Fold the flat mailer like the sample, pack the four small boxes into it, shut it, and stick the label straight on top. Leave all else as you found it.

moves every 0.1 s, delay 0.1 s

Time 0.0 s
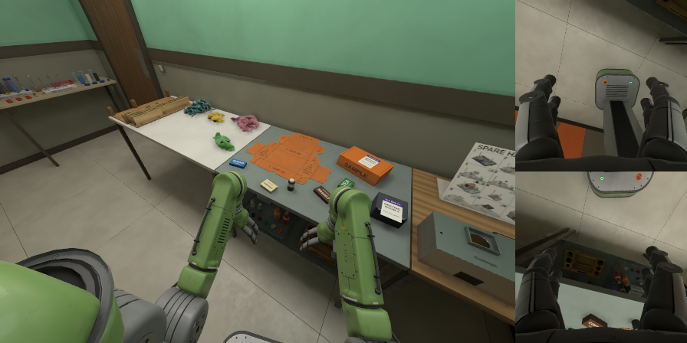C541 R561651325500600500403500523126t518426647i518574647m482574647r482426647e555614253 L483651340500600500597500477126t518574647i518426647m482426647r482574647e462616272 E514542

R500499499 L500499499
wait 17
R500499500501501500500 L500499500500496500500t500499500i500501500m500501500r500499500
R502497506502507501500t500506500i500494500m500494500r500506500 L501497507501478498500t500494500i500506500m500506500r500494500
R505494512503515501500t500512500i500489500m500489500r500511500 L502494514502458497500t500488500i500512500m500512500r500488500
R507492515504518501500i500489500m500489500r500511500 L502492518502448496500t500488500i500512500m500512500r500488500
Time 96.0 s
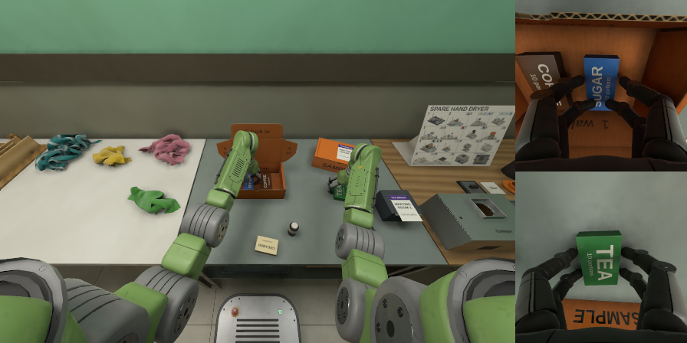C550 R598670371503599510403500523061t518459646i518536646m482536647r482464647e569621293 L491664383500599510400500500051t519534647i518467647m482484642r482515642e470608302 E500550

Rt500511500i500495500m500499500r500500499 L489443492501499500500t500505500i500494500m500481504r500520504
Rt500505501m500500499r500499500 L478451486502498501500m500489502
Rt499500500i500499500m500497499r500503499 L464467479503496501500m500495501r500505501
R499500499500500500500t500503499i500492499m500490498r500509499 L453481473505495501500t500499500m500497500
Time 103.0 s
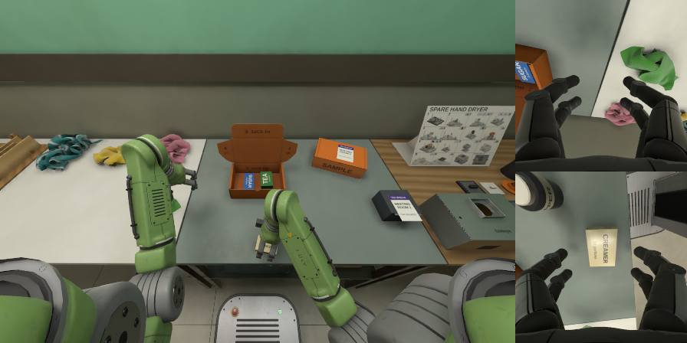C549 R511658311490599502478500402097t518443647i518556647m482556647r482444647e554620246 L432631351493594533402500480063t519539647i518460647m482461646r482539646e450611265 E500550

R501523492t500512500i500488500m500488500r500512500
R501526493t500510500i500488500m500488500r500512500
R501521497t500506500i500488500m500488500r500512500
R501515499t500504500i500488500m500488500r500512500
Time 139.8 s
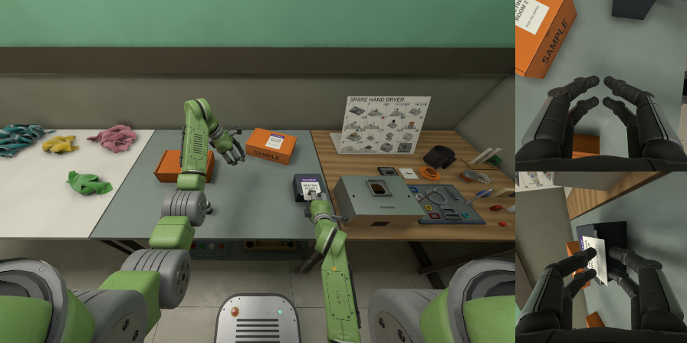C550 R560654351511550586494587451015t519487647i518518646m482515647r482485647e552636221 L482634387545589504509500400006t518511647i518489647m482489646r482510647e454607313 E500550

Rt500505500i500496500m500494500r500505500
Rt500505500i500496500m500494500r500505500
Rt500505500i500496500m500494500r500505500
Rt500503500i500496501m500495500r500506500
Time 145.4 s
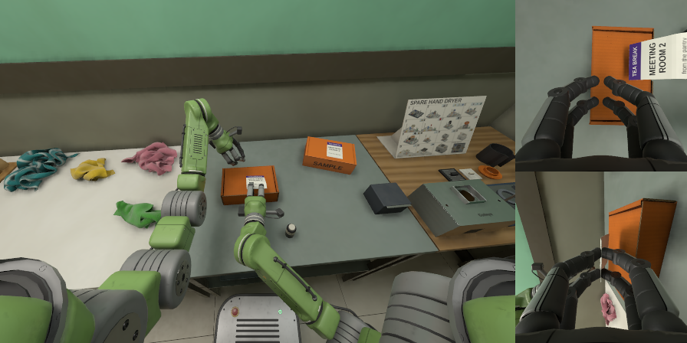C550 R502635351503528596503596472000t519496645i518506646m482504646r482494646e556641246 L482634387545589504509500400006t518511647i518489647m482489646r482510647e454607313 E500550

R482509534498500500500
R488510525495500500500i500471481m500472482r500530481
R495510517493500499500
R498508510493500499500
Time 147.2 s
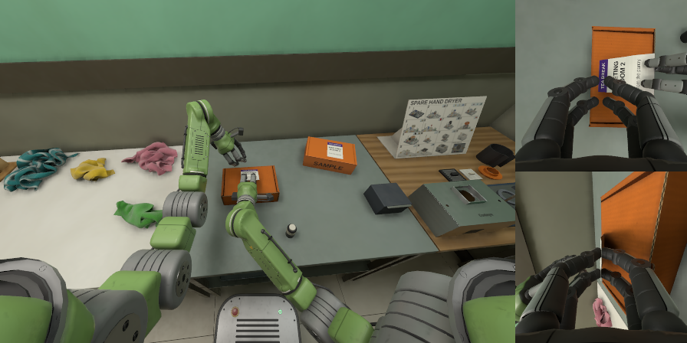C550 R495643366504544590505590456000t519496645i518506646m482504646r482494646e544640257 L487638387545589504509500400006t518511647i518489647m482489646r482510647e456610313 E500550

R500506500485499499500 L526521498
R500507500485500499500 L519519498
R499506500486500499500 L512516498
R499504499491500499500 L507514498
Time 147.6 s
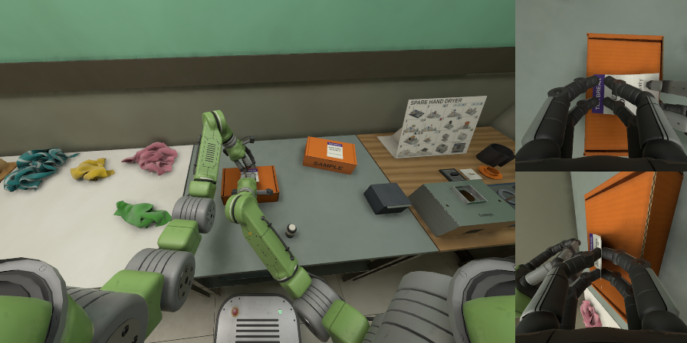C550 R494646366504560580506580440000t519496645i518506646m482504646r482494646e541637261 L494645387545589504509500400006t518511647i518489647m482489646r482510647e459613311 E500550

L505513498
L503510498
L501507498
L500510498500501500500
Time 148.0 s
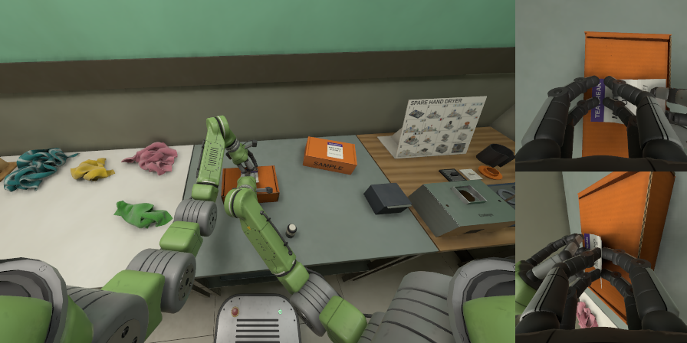C550 R494647366505564577507577436000t519496645i518506646m482504646r482494646e539636264 L496649387545589504509500400006t518511647i518489647m482490646r482510646e460615311 E500550

L500512498m500499501
Lr500501501
Lm500498502
hold
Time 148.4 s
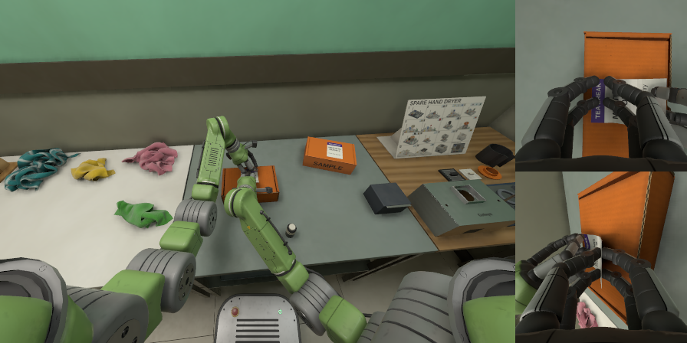C549 R494647366505564577507577436000t519495645i518506646m482504646r482494646e539636265 L496649388545589505508501400006t518511647i518489647m482490645r482511646e460615311 E500550

L500512498m500497503
Rt500515492i500478487m500478488r500523487
R500499499t500505497i500492496m500492496r500508496 L500512498m500496503
Rt500499500i500501500m500501500r500499500 Lr500500502
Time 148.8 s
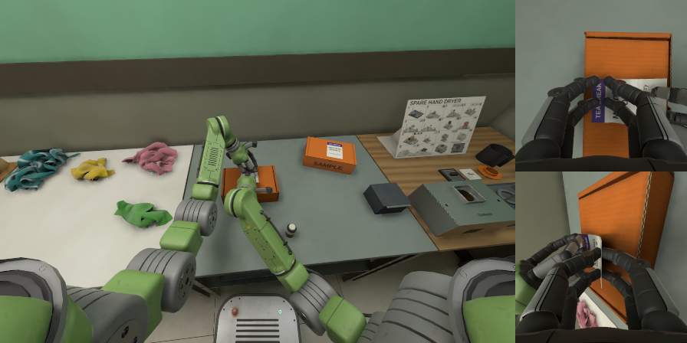C549 R494647366505564577507577436000t519495646i518506646m482504646r482494646e539636265 L496649388545589505508501400006t518511647i518489647m482491646r482511646e460615311 E500550

R500499498t500499500i500501500m500501500r500499500 Lm500495503
Rt500498500i500501500m500502500r500498500 Lm500494503
R500500497t500498500i500501500m500502500r500498500
R500500496t500494500i500505499m500507499r500495500 Lm500494503
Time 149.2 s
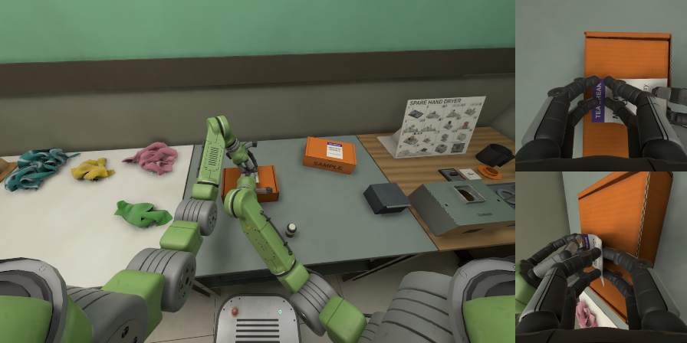C549 R494647366505564577507577436000t519492646i518508646m482508647r482492646e539636265 L496649388545589505508501400006t518511647i518489647m482491646r482511646e460615312 E500550

R500499495t500492500i500508500m500511499r500493500
R500498493m500511498r500493500 Lm500493504
R500498490t500496501m500509498
R500498487m500507498 Lm500492504r500500502
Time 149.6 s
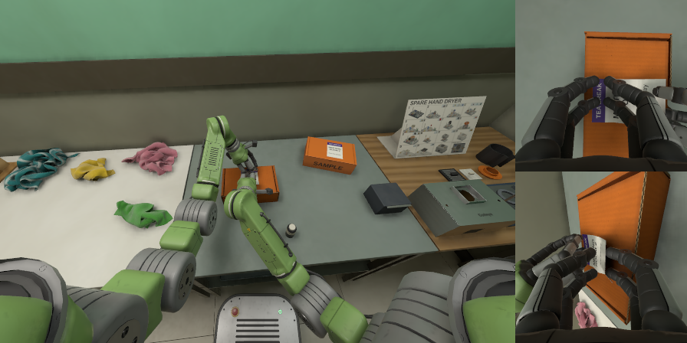C549 R495647364505564577507577436015t519485646i518516646m482517647r482485646e540636263 L496649387545589504508500400006t518511647i518489647m482492646r482512646e460615311 E500550

R500498486 Lm500490504
R500499485m500504498 Lm500489504
R500498484m500503498 Lm500489503r500496501
R500496482m500502498
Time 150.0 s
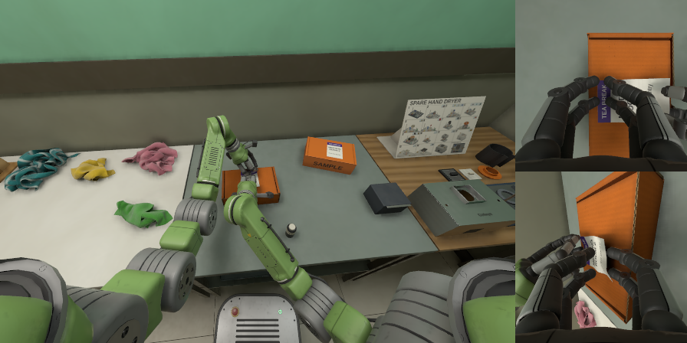C549 R495647360505563577506577437016t519484647i518516646m482519647r482484646e541637261 L496649387545589503508500400006t518511647i518489647m482491647r482514647e460615312 E500550

R501496480m500499499 Lr500495500
R501497485m500497501 Lr500496501
R501499492m500496501 Lr500496500
hold
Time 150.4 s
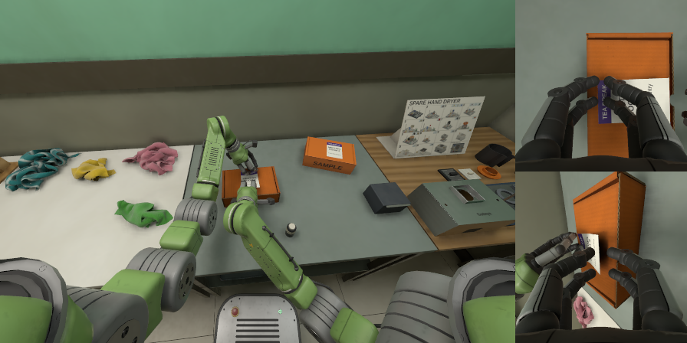C549 R495645354504563577507577436016t519484647i518516646m482519646r482484646e544637259 L496649388545589504508500400006t518511647i518489647m482488647r482512647e460615313 E500550

hold
hold
Lm500494502
Lr500496500
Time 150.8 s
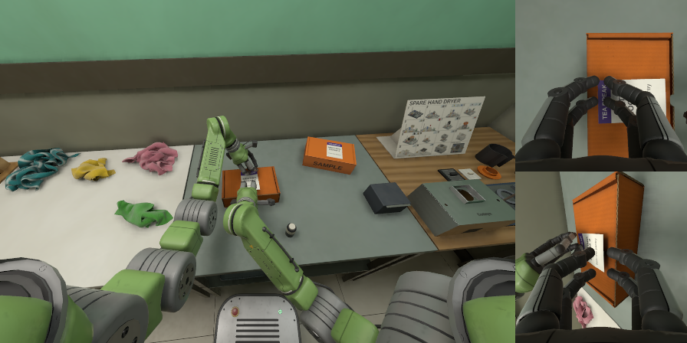C549 R495645354504564577507577436016t519484647i518516646m482516646r482484646e544637258 L496649388545589504508500400006t518511647i518489647m482488647r482512647e460615312 E500550

R500502504
R500503505
hold
hold
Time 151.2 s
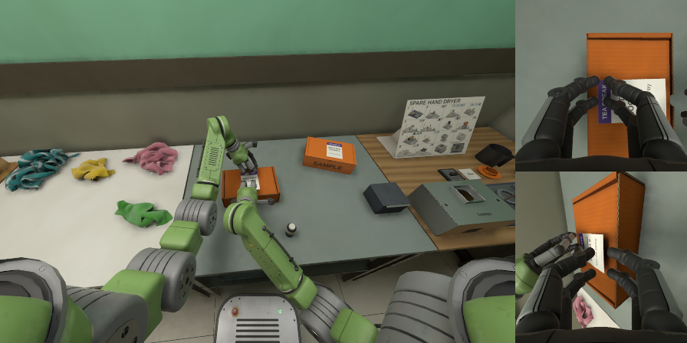C549 R495646354504564577507577436016t519484647i518516646m482516646r482484646e544637258 L496649388545589504508500400006t518511647i518489647m482488647r482512647e460615312 E500550

Lm500495502
hold
R504498499499501502500t500496499i500504500m500504500r500496500 L499511501t500503500i500496500m500491502r500499500
R515489492498506505500t500490499i500509500m500509500r500491500 L499504501t500509500i500491500m500485502r500506500
R529481489497513509500t500486500i500514500m500514500r500486500 L499495498500499501500i500491500m500483502r500508500
R543480496495521515500 L500485488500498503500m500483502r500509500
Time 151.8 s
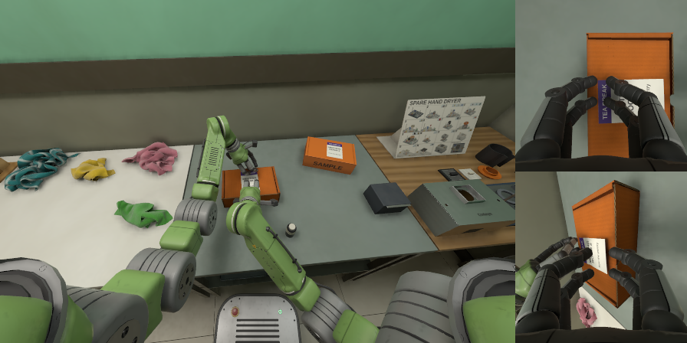C550 R501642351506566575496575434032t519475646i518524646m482524646r482476646e546636256 L496649386544590504509499400019t518518647i518483647m482480647r482515647e460615311 E500550

R553481504494526518500 L501480476500497507500m500491500
R557482508494529520500 L500486468499498517500m500503499r500502500
R558483509494529520500 L500496466497499525500m500508499
R558483510493529520500 L501503468496500528500
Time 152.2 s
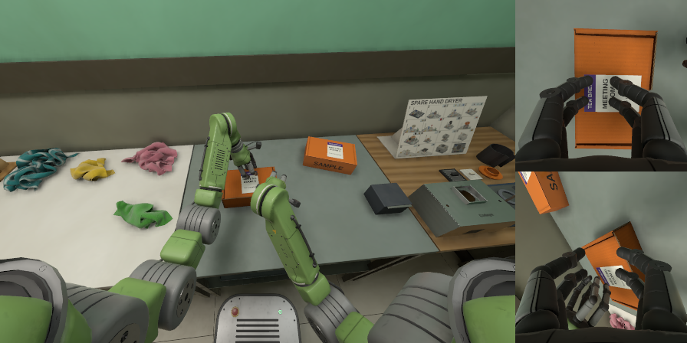C550 R521636353513574566457564437045t519470647i518531646m482531646r482469646e547635257 L495644377529596504512501401024t518520647i518480647m482474648r482520647e463616306 E500550

R551485510494526517500 L500509473497500525500m500505499
R530491506497516510500 L499517483498500516500
R510497502 L499521492498500507500
L498519497499500502500
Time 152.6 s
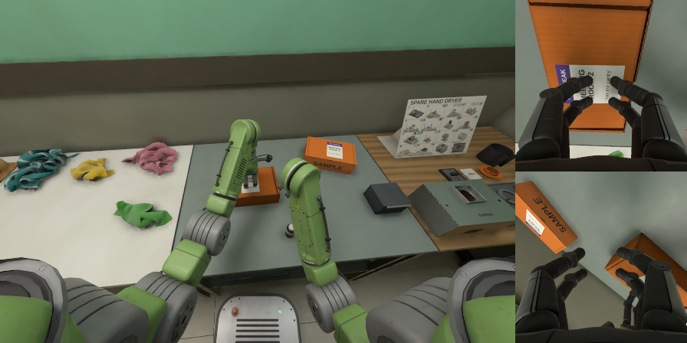C550 R537632356515581557429549449045t519470647i518531646m482531646r482469646e546631264 L494650368501600500512500401024t518520647i518480647m482480647r482520647e470614299 E500550

L499513498
L499509497
L499505497m500499501
L499496498m500499501
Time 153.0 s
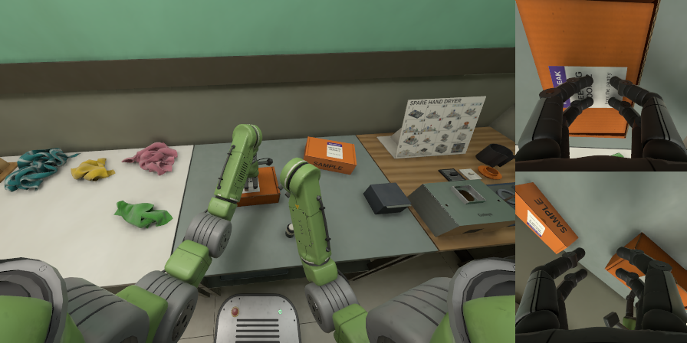C549 R537632356515581557429549449045t519470647i518531646m482531646r482469646e547631265 L494652369500600501512501401023t518520647i518480646m482480646r482519646e471616299 E500550

L497482498499501501500
L489464496501505502500
L477457491504512503500
R500498497500500500500 L457467484507521505500
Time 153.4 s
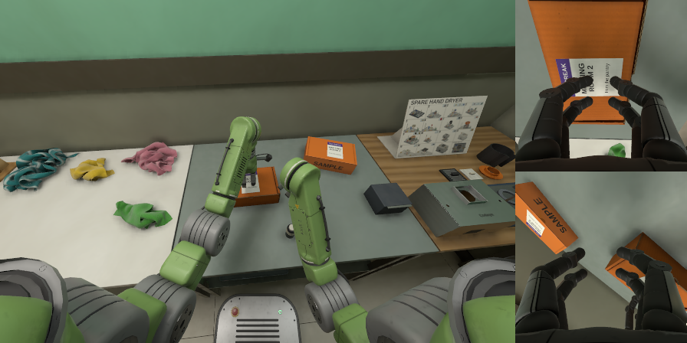C550 R537632356515581557429549449045t519470647i518531646m482531646r482469646e547631264 L490640366498600503504503400024t518520647i518480647m482479647r482520647e469607296 E500550

L442481480509528508500
L434488479510532509500
Re500501501 L434489480510533510500m500501500e474505456
Re500500501 L434489480510532510500e477511460
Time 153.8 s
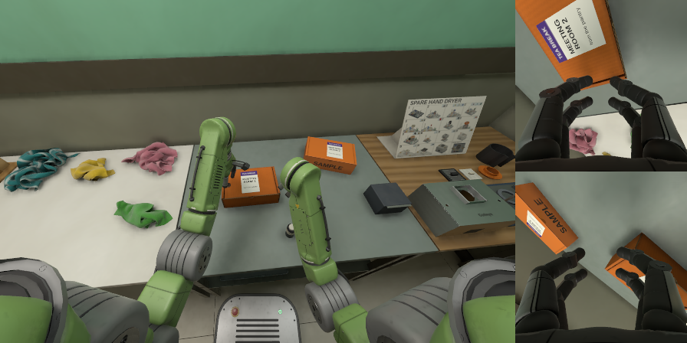C550 R537632356515581557429549449045t519470647i518531646m482531646r482469646e547631265 L465634359492598520461515409024t518520647i518480647m482479647r482520647e459610280 E500550

R500500499 L442490482509528509500
Re500500500 L465495488505517506500e490515485
L488497496e497505497
Le500501502
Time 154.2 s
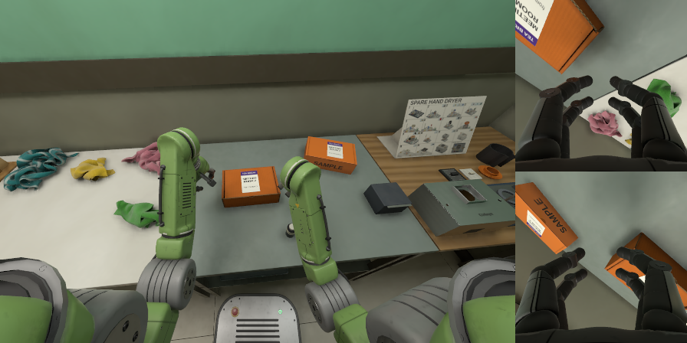C549 R537631356515581557429549449045t519470647i518531646m482531646r482469646e547630265 L449630355491595530438519424024t518520647i518480647m482480647r482520647e454614272 E500550

hold
hold
hold
R500499497
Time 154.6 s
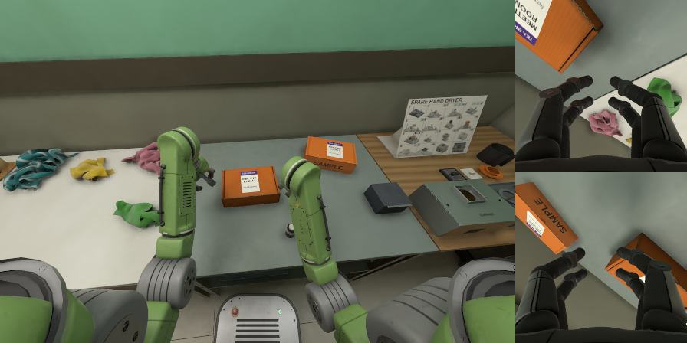C550 R537631356515581557429549449045t519470647i518531646m482531646r482469646e547630265 L449631355490595530438518424024t518520647i518480647m482480647r482520647e454613271 E500550

R500498496 L500499498
hold
R500499498
hold
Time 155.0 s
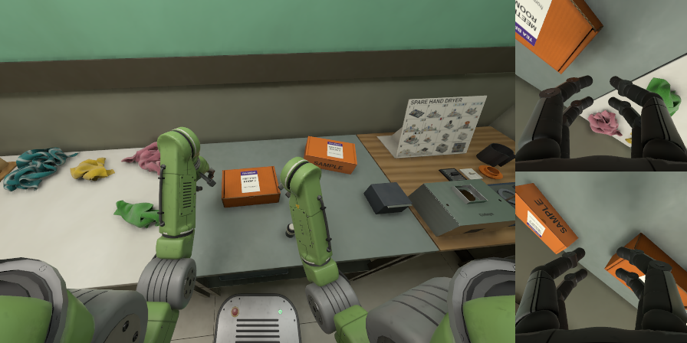C550 R537631355515581557429549449045t519470647i518531646m482531646r482469646e547630264 L449630355490595530438518424024t518520647i518480647m482480647r482520647e454613272 E500550

hold
hold
hold
hold
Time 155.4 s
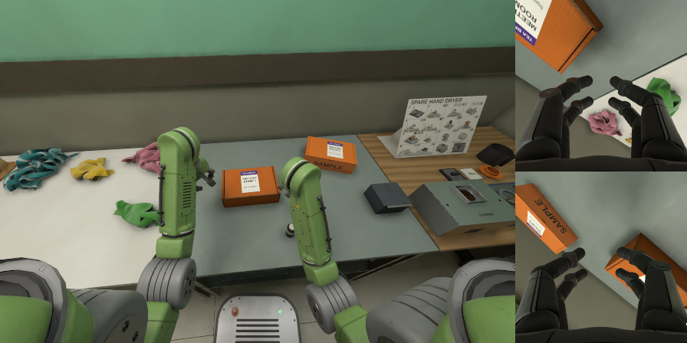C550 R537631355515581557429549449045t519470647i518531646m482531646r482469646e547630264 L449630355490595530438518424024t518520647i518480647m482480647r482520647e454613272 E500550

hold
hold
hold
hold
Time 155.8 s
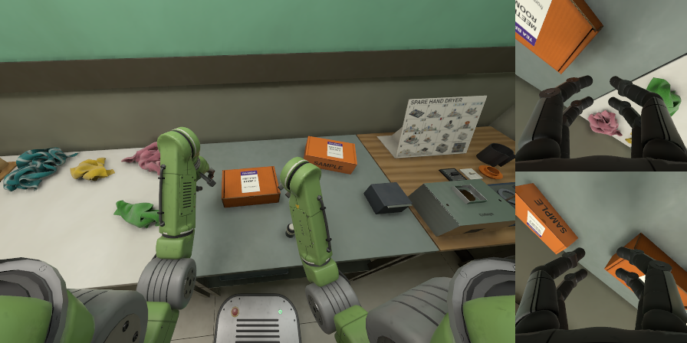C550 R537631355515581557429549449045t519470647i518531646m482531646r482469646e547630264 L449630355490595530438518424024t518520647i518480647m482480647r482520647e454613272 E500550

done
